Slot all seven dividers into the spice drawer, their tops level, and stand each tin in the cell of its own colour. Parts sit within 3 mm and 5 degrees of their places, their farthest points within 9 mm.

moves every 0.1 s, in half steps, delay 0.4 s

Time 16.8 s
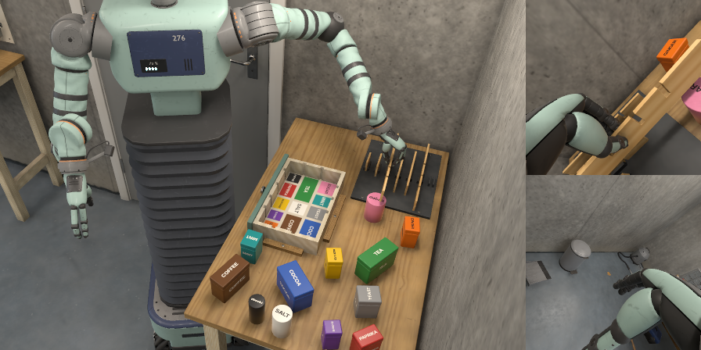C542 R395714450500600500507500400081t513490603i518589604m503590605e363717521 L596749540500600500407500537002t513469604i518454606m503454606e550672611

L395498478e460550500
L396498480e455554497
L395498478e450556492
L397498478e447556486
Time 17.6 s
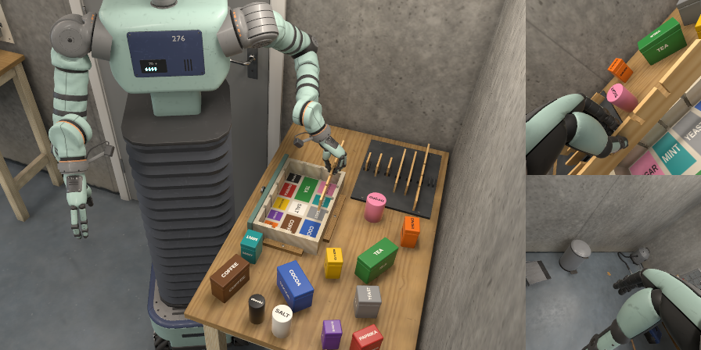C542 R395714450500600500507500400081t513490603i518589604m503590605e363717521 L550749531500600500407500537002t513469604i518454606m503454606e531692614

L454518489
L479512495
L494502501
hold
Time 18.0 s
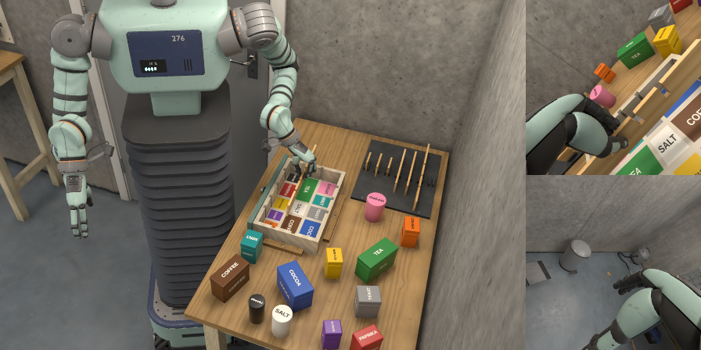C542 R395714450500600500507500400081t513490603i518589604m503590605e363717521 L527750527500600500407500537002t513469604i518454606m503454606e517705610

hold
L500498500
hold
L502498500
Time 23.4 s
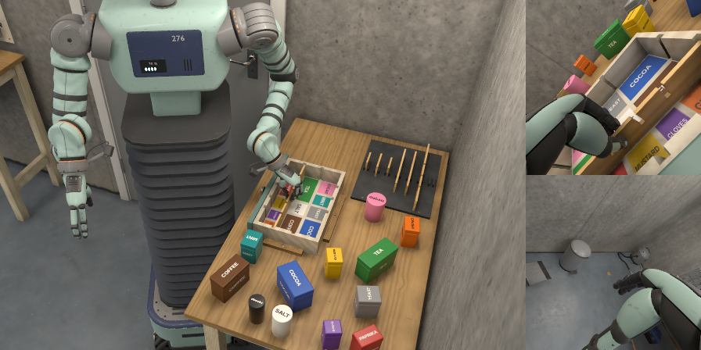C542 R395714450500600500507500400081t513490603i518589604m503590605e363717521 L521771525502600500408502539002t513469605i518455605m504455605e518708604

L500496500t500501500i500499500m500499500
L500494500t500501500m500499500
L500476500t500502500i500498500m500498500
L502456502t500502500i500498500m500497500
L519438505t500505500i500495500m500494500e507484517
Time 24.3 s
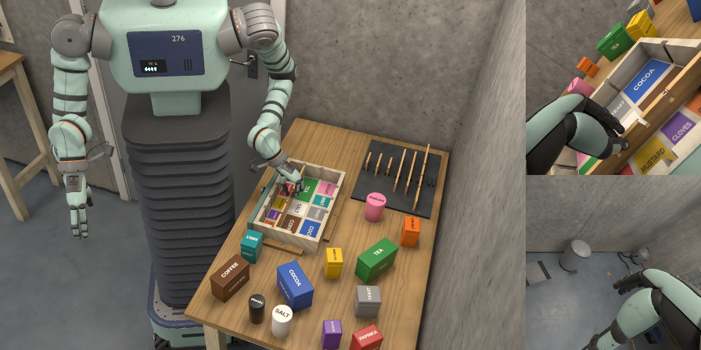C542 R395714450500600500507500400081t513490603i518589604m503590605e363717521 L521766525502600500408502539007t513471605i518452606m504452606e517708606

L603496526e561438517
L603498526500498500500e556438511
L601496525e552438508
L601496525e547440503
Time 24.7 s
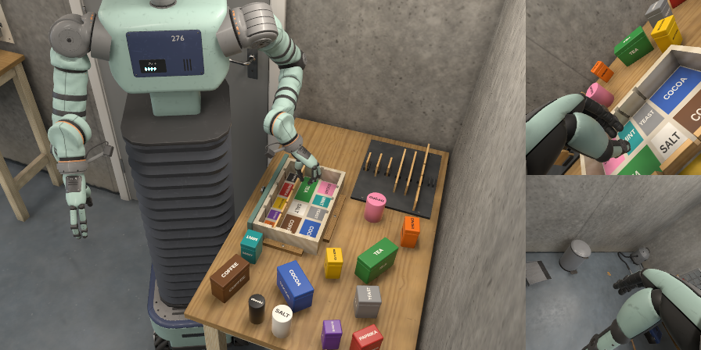C542 R394714450500600500507500400081t513490603i518589604m503590605e363717521 L535755529501600500408501539014t513474605i518448606m504447606e526699611

L601496527e540444500
L599496527e538450494
L599496525500498500500e535456490
L601496525e534460485
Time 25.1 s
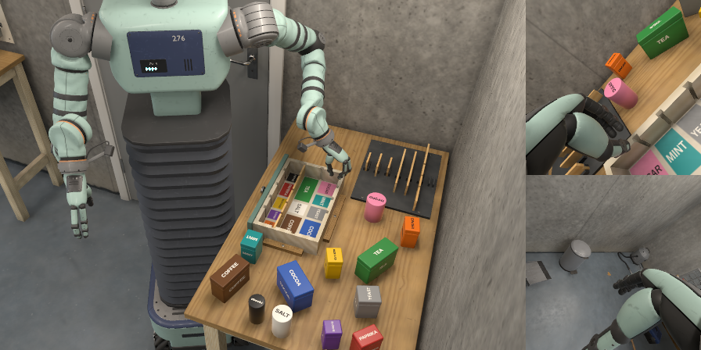C542 R395714450500600500507500400081t513490603i518589604m503590605e363717521 L559755534500600500408500539013t513474605i518448606m504448605e539685613

L601496525e533462479
L599496527e532464475
L597498527
L599498525500498500500
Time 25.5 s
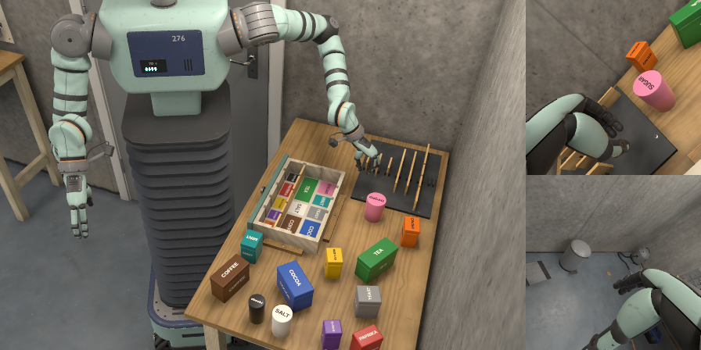C542 R395714450500600500507500400081t513490603i518589604m503590605e363717521 L582755540500600500408500538013t513474605i518448606m504448605e548673612

L599498525
L597508525
L589518523500500500500
L563526516
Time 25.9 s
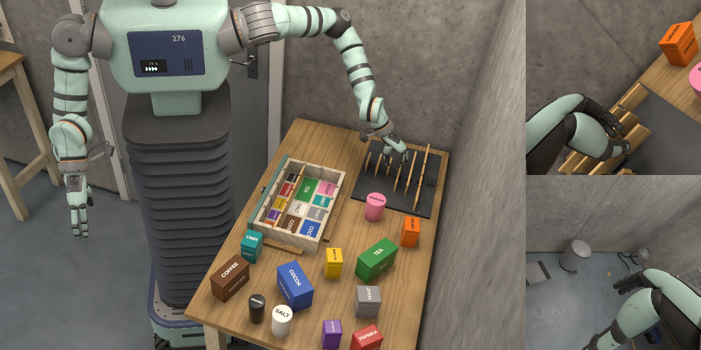C542 R395714450500600500507500400081t513490603i518589604m503590605e363717521 L605755545500600500408500538013t513474605i518448606m504448605e556665606

L536528509
L513518504
hold
L496498501500500498500
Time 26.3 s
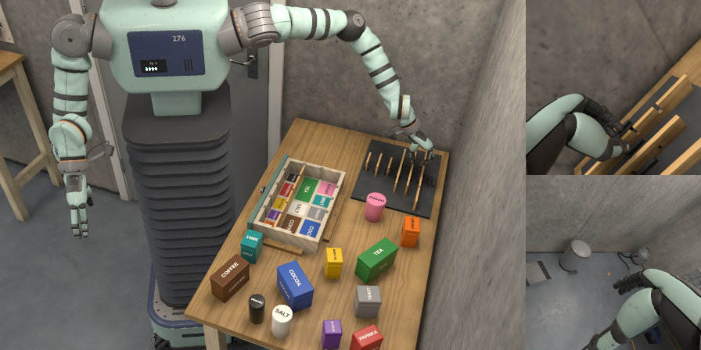C542 R395714450500600500507500400081t513490603i518589604m503590605e363717521 L627758551499600500407499538013t513474605i518448606m504448605e564662592

hold
hold
hold
hold
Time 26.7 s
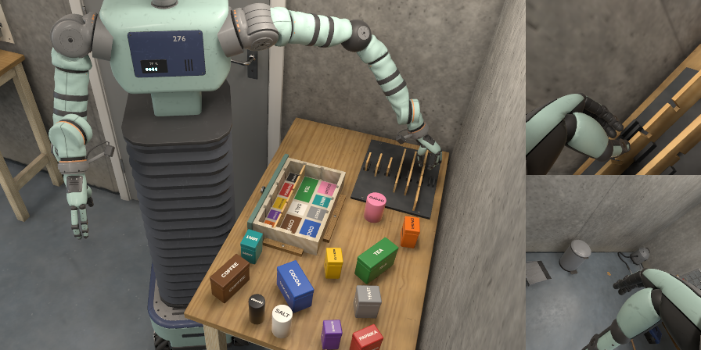C542 R395714450500600500507500400081t513490603i518589604m503590605e363717521 L632762552499600500407499538013t513474605i518448606m504448605e566665585

L496494499
hold
hold
hold
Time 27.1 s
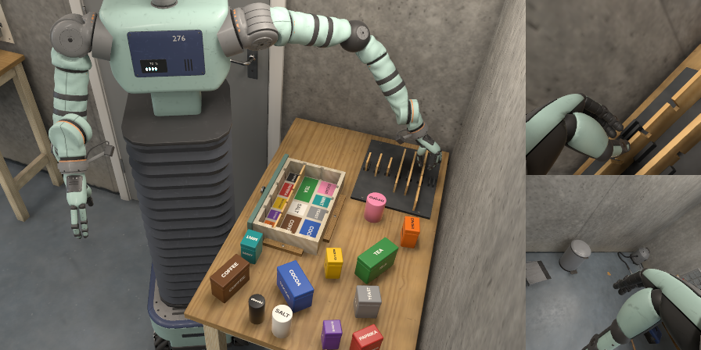C542 R395714450500600500507500400081t513490603i518589604m503590605e363717521 L632762552500600500407500538013t513474605i518448606m504448605e566666585

L496514503
L497530505
L496532503
L498528500500498500500
L498516500
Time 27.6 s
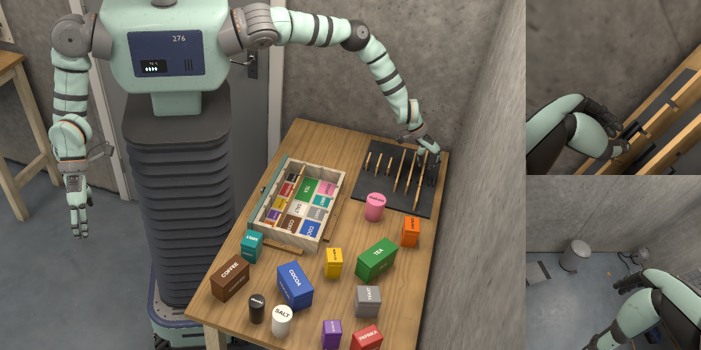C542 R395714450500600500507500400081t513490603i518589604m503590605e363717521 L632762552500600500407500538013t513474605i518448606m504448605e565666586

L498502500
hold
Lt500496500i500504500m500502500
Lt500494500i500506500m500505500
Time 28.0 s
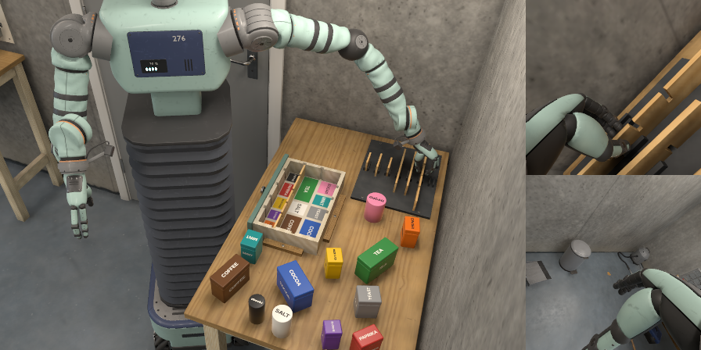C542 R395714450500600500507500400081t513490603i518589604m503590605e363717521 L631770552500600499407500537013t513474605i518448606m504448605e565672582

Lt500494500i500506500
Lt500494500i500507500m500505500
Lt500498500i500503500m500505500
Lt500499499i500501499m500505500
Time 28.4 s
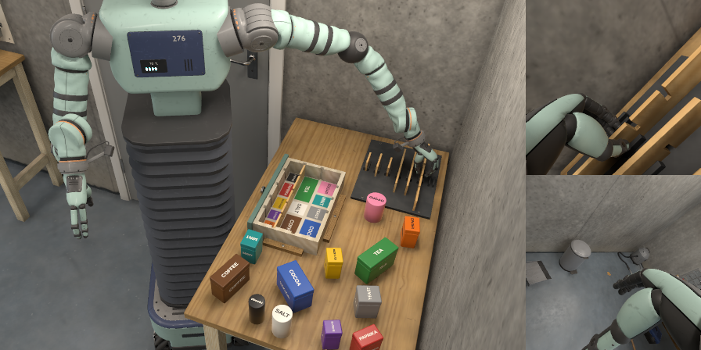C542 R395714450500600500507500400081t513490603i518589604m503590605e363717521 L631770552500600499407500537011t513472605i518450606m504448605e565673581

Lt500493498i499506498m500500499
Lt501487496i499506498m500500499
Lt501485495i499506497
Lm500501499
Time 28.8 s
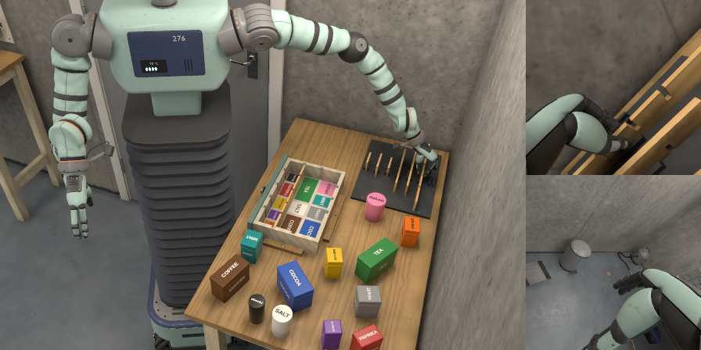C542 R395714450500600500507500400081t513490603i518589604m503590605e363717521 L632770552500600499407500537003t513470606i518454607m504454606e565673581

Lt501487496
Lt501488496
hold
hold
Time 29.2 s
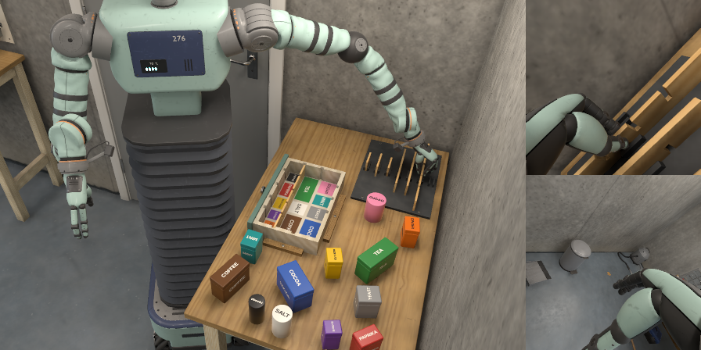C542 R395714450500600500507500400081t513490603i518589604m503590605e363717521 L632770552500600499407500537002t513469605i517456606m504454605e565673581

hold
hold
L496496503
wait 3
L498476500
L498452500
L496430501
L488420498
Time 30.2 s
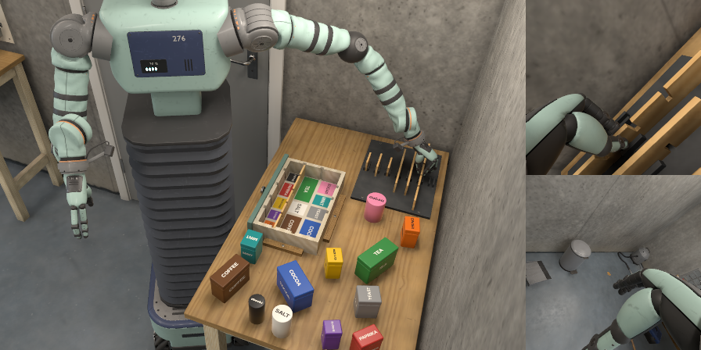C542 R395714450500600500507500400081t513490603i518589604m503590605e363717521 L632770552500600499407500537002t512469605i517456606m504454604e565673582

L456430489500504502500t503487496i500504498
L428446477500512500500
L414466471500534498500
L412484469498558500500
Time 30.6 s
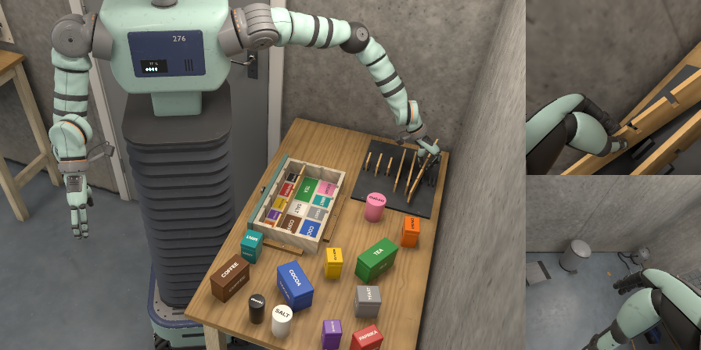C542 R395714450500600500507500400081t513490603i518589604m503590605e363717521 L632762552500600500407500537002t511469605i517457606m504453605e565665587

L419494472498572502500
L430498477500576502500
L434500478500578502500
L436500478498578502500
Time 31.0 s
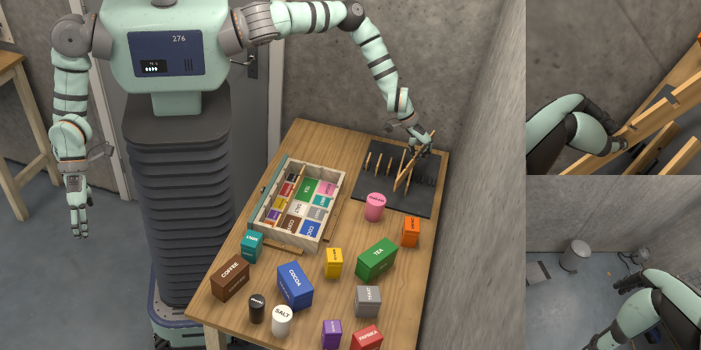C542 R395714450500600500507500400081t513490603i518589604m503590605e363717521 L621750549500600500410500544002t511469605i517457606m504453605e562655599

L436498480500578502500
L434496480500580500500
L434496480500580502500e512492464
L436498480500578502500t504487496m500503499e514496457
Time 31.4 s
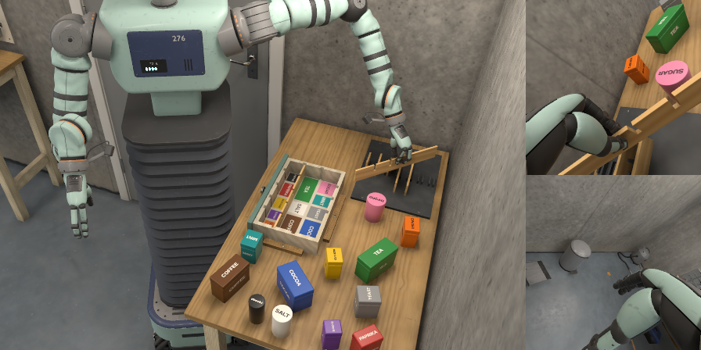C542 R395714450500600500507500400081t513490603i518589604m503590605e363717521 L603749543500600500452500588002t511469605i517457606m504453605e564647596

L438498479500578502500e513498455
L438496479500578502500e511498456
L436496480500578502500
L436496480500578500500
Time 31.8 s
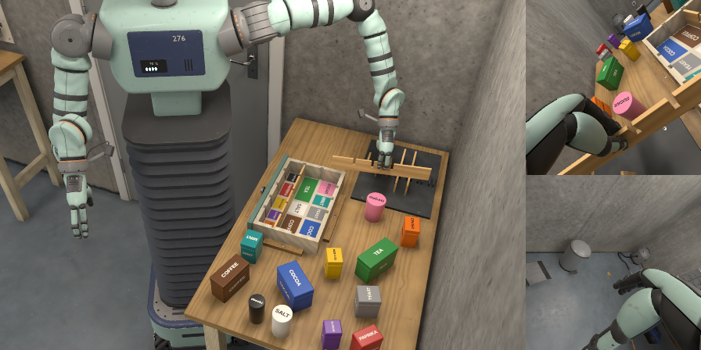C542 R395714450500600500507500400081t513490603i518589604m503590605e363717521 L589750538500600500511500599002t511469605i517457606m504453605e567644588

L438494479500578500500
L436496480500580502500
L436496480500580502500
L436496480502578500500
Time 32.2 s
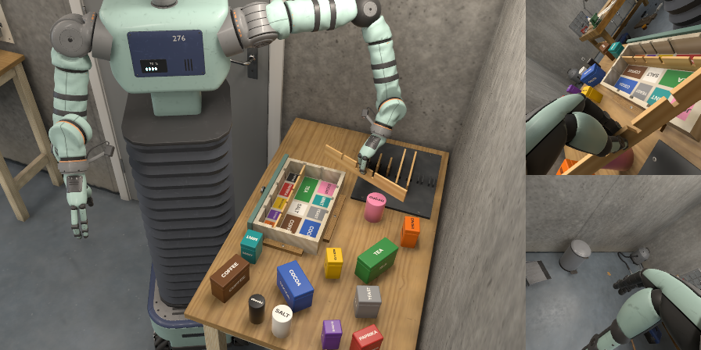C542 R395714450500600500507500400081t513490603i518589604m503590605e363717521 L575750533500600500565500576002t512469605i517457606m504453605e569644579

L432496478502578500500
L425498475500574500500
L416500471500560500500
L412504469500544500500
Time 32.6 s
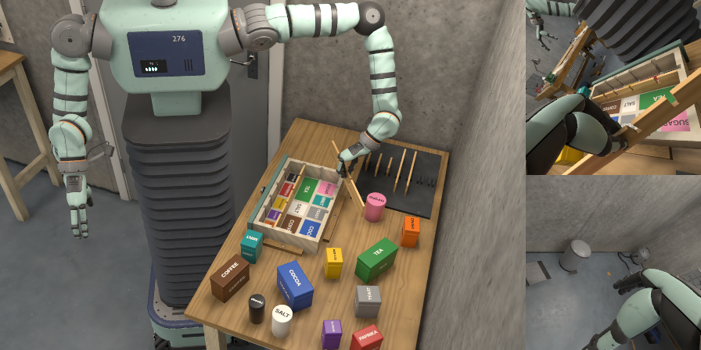C542 R395714450500600500507500400081t513490603i518589604m503590605e363717521 L563750529500600500594500533002t512469605i517457606m504453605e570646571

L430512479500522500500
L455518487500506500500
L477510496
L492500501
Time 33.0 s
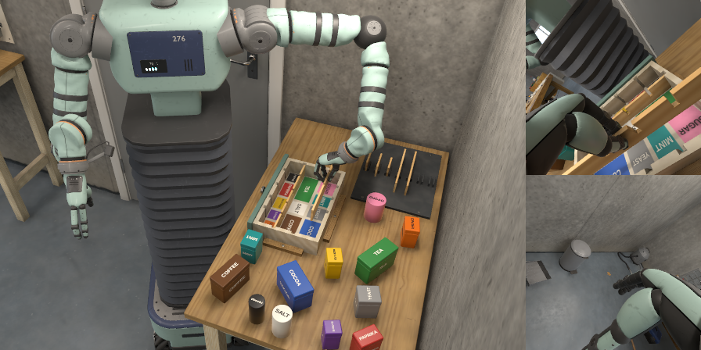C542 R395714450500600500507500400081t513490603i518589604m503590605e363717521 L547750524500600500597500477002t512469605i517456606m504453605e571654563

hold
hold
L498496500
hold
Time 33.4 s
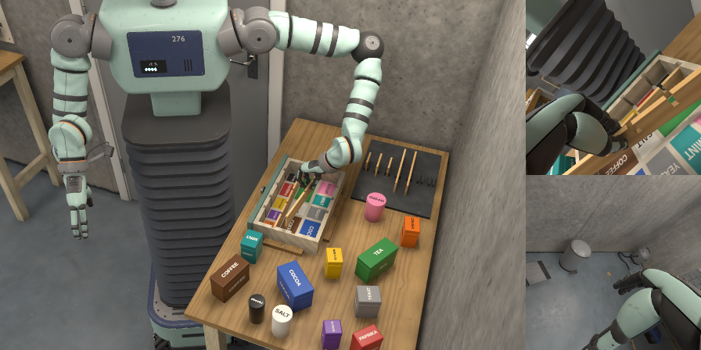C542 R395714450500600500507500400081t513490603i518589604m503590605e363717521 L534753519500600500593500463002t512469605i517456606m504453605e570661559

L498500502500496500500
L499504504500488498500
L499508504499482496500t505487496i500504498
L499510504499482496500
L499506504500486498500
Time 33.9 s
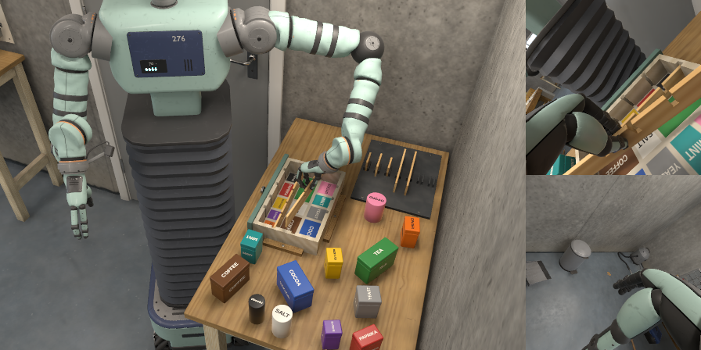C542 R395714450500600500507500400081t513490603i518589604m503590605e363717521 L534754519500600500593500463002t512469605i518456606m504453605e570662559

hold
hold
hold
L498496500500508498500
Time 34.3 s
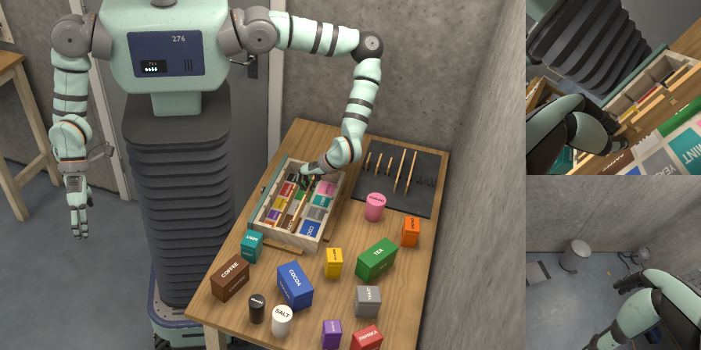C542 R395714450500600500507500400081t513490603i518589604m503590605e363717521 L534756520502600500596498472002t513469605i518456606m504453605e570662561

L500498500498512498500
L498504502498508500500
L498510502
L498510502t502487496m500502499
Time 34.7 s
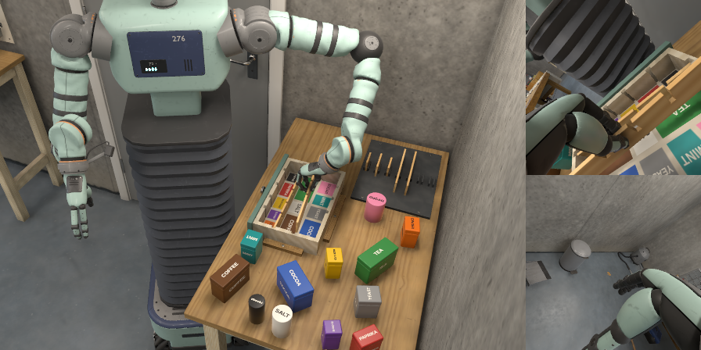C542 R395714450500600500507500400081t513490603i518589604m503590605e363717521 L534756520502600500597498477002t514469605i518456606m504454605e570662562

L496506503
L496502501
L498500498
L498500500
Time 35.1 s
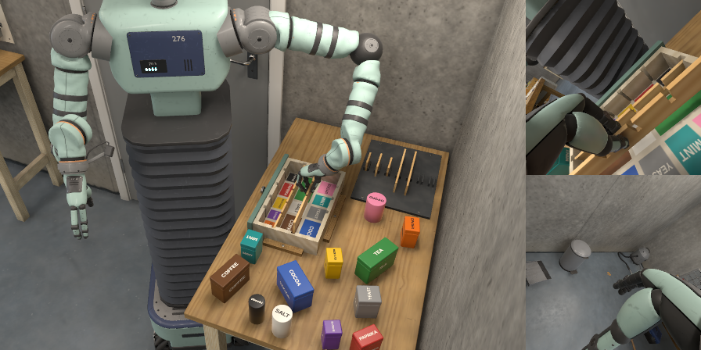C542 R395714450500600500507500400081t513490603i518589604m503590605e363717521 L535758520502600499596497471002t514469605i518456606m504454605e570664561

L498502502498500500500
hold
L496498503
hold
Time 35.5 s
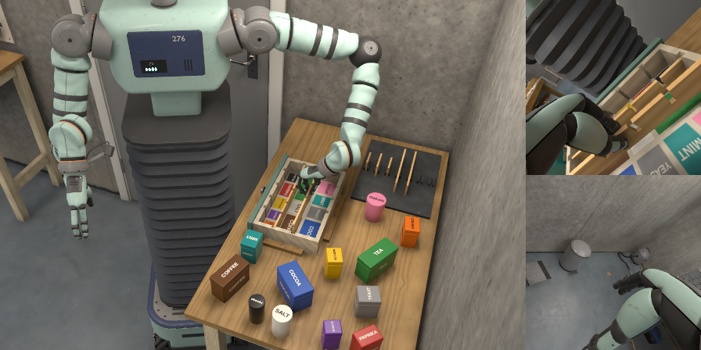C542 R395714450500600500507500400081t513490603i518589604m503590605e363717521 L534760520502600499596497471002t513469605i518456606m504454605e569665561

hold
L498498502
L498500502
L498510502
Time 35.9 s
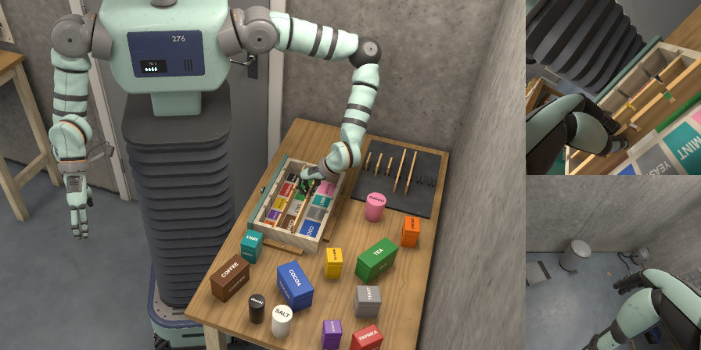C542 R395714450500600500507500400081t513490603i518589604m503590605e363717521 L535761520502600498596497471002t513469605i518456606m504454605e569666561

L498522500
L498526500
L498526502
L498526502
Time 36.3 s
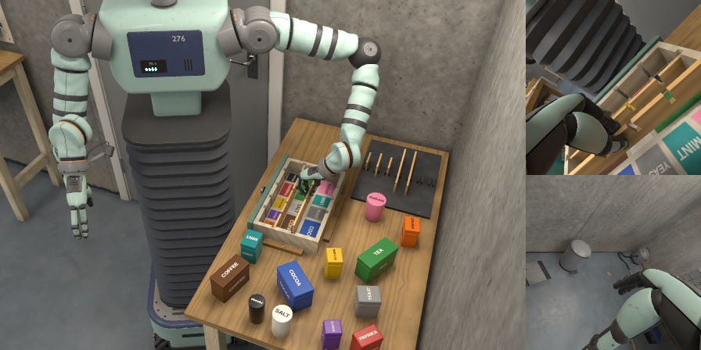C542 R395714450500600500507500400081t513490603i518589604m503590605e363717521 L534761520502600498596497471002t513469605i518456606m504454605e569666561

L498524502
L496512503
hold
hold
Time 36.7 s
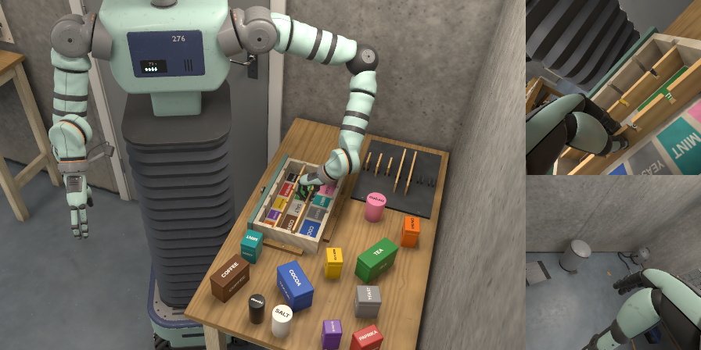C542 R395714450500600500507500400081t513490603i518589604m503590605e363717521 L534767520502600499596498471002t513469605i518456606m504454605e568672560

Lt502490497i500503499m500501499
L498496500t501497499i500501500m500501500
Lt500501500i500499500m500499500
L498492502t500501500i500499500m500499500
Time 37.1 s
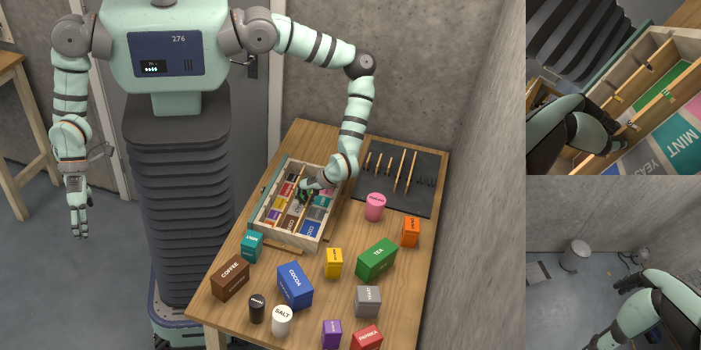C542 R395714450500600500507500400081t513490603i518589604m503590605e363717521 L534771520502600498596497471002t513469605i518456606m503454605e567674560

L498474502t500502500i500498501m500498500
L500454502t500502500i500496501m500497500
L518436511t500504499i500492500m500494500
L540428522t500503499i499490499
L566448536t500501499i500492499m500497500
L586472545i500497499
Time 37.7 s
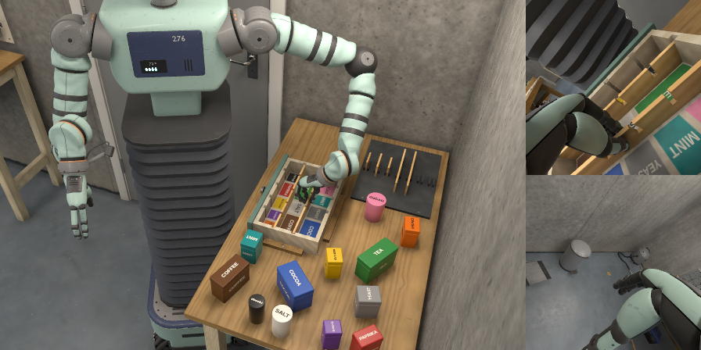C542 R395714450500600500507500400081t513490603i518589604m503590605e363717521 L534769520502600498596497471005t513472606i518456606m503453605e568673560

L595488548i500501500
L597496550
L597498550
L595496548500498498500
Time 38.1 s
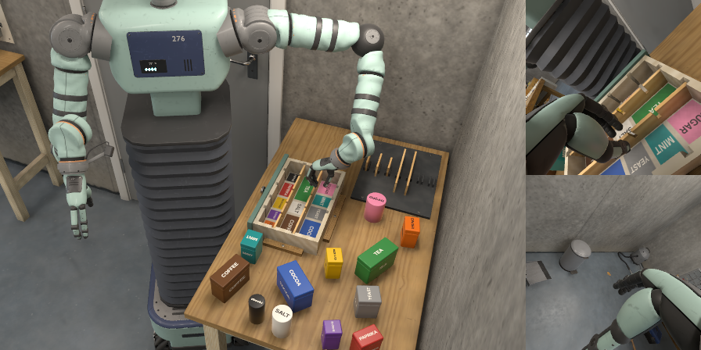C542 R395714450500600500507500400081t513490603i518589604m503590605e363717521 L546756526502600498596497471016t513475605i518446606m503447605e571658564

L593496548502488498500
L588496545502472498500m500500501
L568498536502442498500
L549498527500412500500
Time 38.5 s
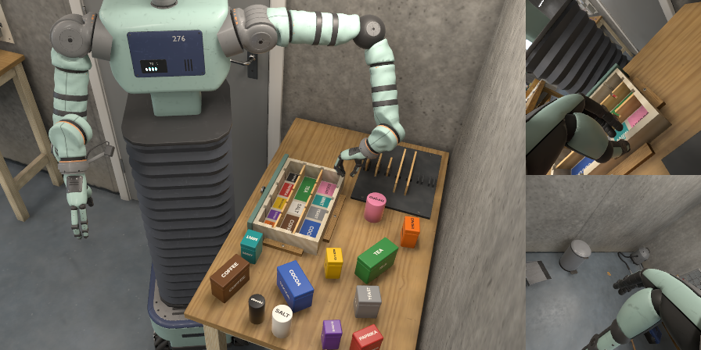C542 R395714450500600500507500400081t513490603i518589604m503590605e363717521 L568755536501600498596498471015t513474604i518447606m503447605e571653567

L540498522500398500500e491510548
L536498521500396500500
L536496521500398500500
L533498519500396500500
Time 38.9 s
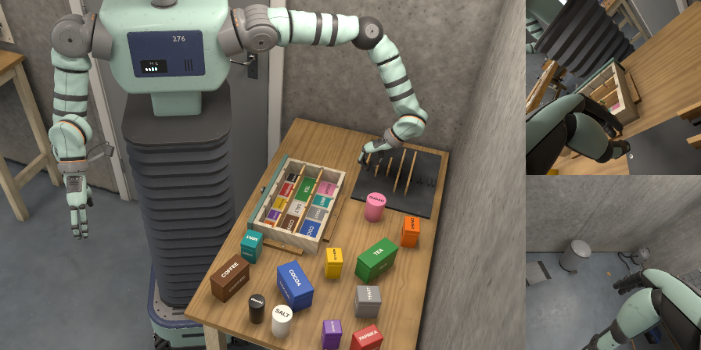C542 R395714450500600500507500400081t513490603i518589604m503590605e363717521 L584755544502600499600498496015t513474604i518448606m503447605e570656570

L533498517498396500500
L533498517498396498500
L533498519498396500500
L533500519498396500500
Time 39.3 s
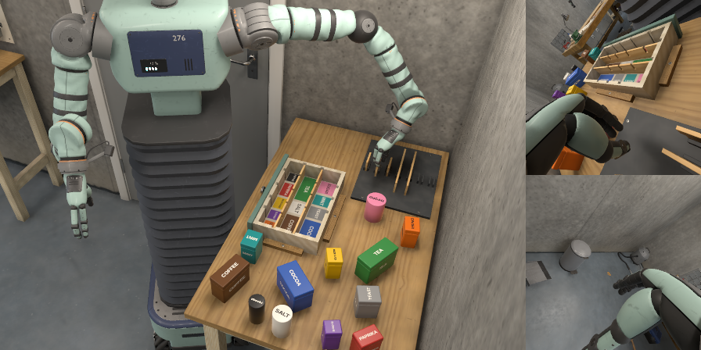C542 R395714450500600500507500400081t513490603i518589604m503590605e363717521 L595755549501600501567498575014t513474604i518448606m503447606e569656580

L531502517498396500500
L531502517498396500500
L533508517500398498500
L531514517500402498500
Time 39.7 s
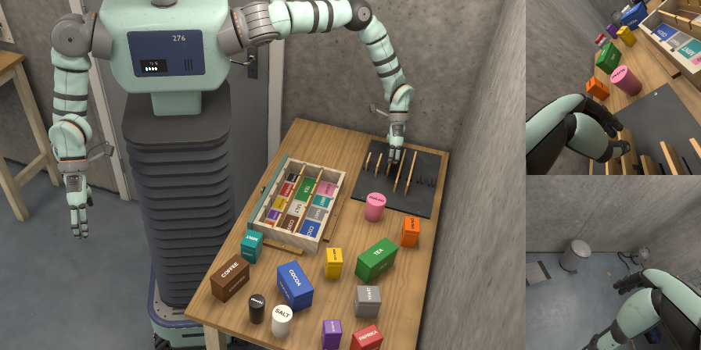C542 R395714450500600500507500400081t513490603i518589604m503590605e363717521 L603755553500600501493499600014t513474604i518448606m503447606e566652591

L525522514500422498500e461580536
L520530509500448500500e475570508
L510520500500474498500e486546500
L500506498e492520501
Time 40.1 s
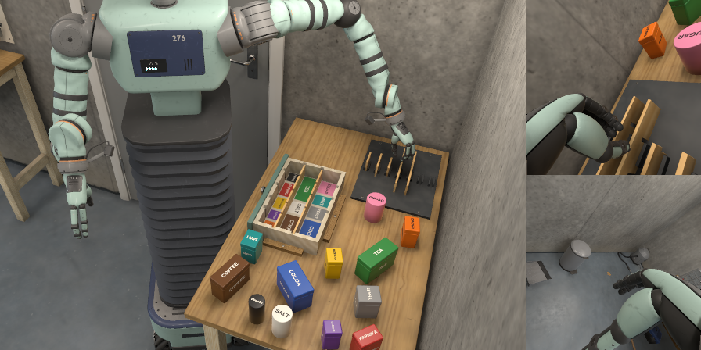C542 R395714450500600500507500400081t513490603i518589604m503590605e363717521 L611757557500600500425500566014t513474604i518448606m503447606e560655602

hold
hold
hold
L498496498
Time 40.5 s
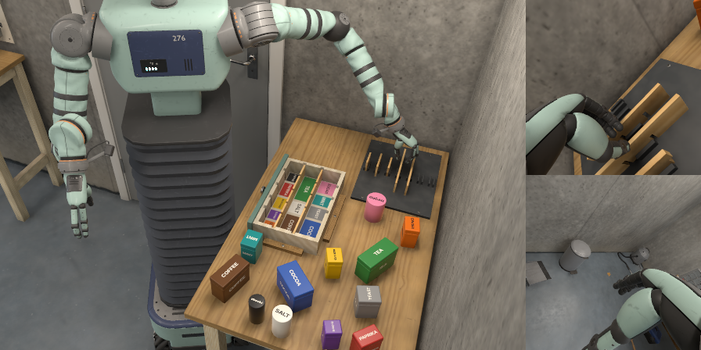C542 R395713450500600500507500400081t513490603i518589604m503590605e363717521 L615762559500600500407500538014t513474604i518448606m503447606e554669606

hold
L499496496
hold
hold
hold
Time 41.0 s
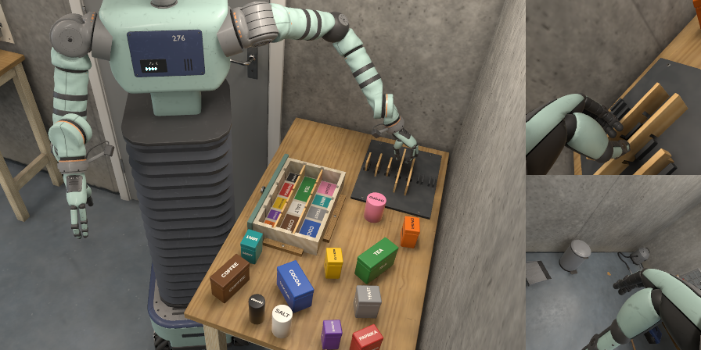C542 R395714450500600500507500400081t513490603i518589604m503590605e363717521 L615762559500600500407500537014t513474604i518448606m503447606e554670607

L496514499
L496530499
L496534501500500502500
L498530500
